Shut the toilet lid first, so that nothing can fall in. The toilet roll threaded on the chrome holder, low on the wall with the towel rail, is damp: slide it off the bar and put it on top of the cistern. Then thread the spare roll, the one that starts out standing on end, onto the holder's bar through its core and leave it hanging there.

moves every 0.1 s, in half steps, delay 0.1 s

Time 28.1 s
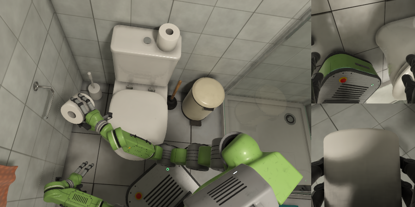C568 R441735332426530560490583446095t518442648i518553647m482553648r482445647e546766283 L442816259532591526521466592126t518574647i518426647m482426647r482574647e494754217

R557466587478522522500
R556470589478522522500
R556474591478524520500
R555472593480524521500e495494540 Le500498500
R553474592480524521500
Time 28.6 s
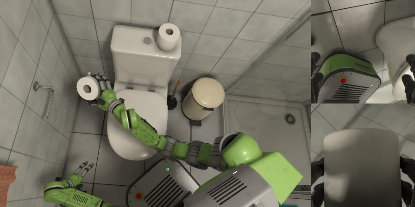C568 R456728357434529569463566435095t518442648i518553648m482553648r482445647e547765292 L442816259532591526521466592126t518574647i518426647m482426647r482574647e494754217

R552478594480524521500
R552478594480524521500
R550480593480524521500
R550482595482526521500
R549486597483526519500
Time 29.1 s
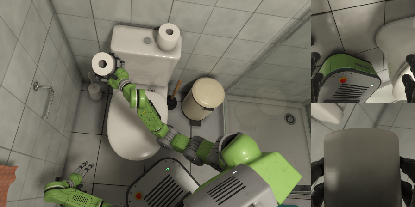C568 R471722385445531577435542437095t518442648i518553648m482553648r482445647e547760306 L442816259532591526521466592126t518574647i518426647m482426647r482574647e495754217

R549488597483526519500
R547488597484526522500
R545492596484526522500
R545494596486526523500
R545498596487528521500
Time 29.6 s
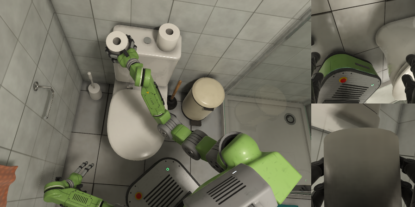C568 R482720409456534583417521448095t518442648i518553647m482553648r482445647e547755316 L442816259532591526521466592126t518574647i518426647m482426647r482574647e495754217

R542502593487528521500
R534510579490524518500
R525516562493520514500
R514522539494514511500
R508526520
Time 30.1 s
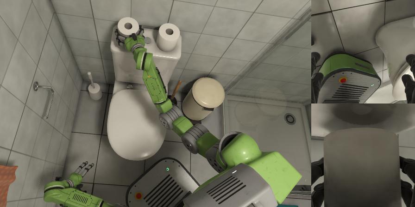C568 R492723430469536588406502466095t518442648i518553647m482553648r482445647e549748327 L442816259532591526521466592126t518574647i518426647m482426647r482574647e495754217

R504528506499502502500
R503526499
R499516497
hold
Rm500495500
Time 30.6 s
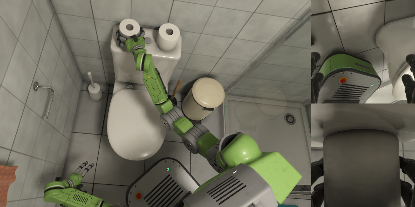C568 R492728432470536588405500468095t518442648i518552647m482552648r482445647e550749326 L442816259532591526521466592126t518574647i518426647m482426647r482574647e495754217

R501504498
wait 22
Rt500499501i500497501m500497501r500507501
Rt500493500i500506501m500506501r500497501
Rt500490499i500517500m500517500r500486500
Rt500487498i500520498m500520498r500482499
Rt500490498i500515498
hold
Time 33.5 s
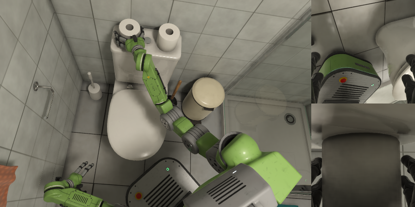C568 R492729432470537588405500468125t518429647i518570647m482570648r482429647e550750326 L442816259532591526521466592126t518574647i518426647m482426647r482574647e495754217

Rt500499500
hold
Rm500501500
hold
R504494489
R510488470
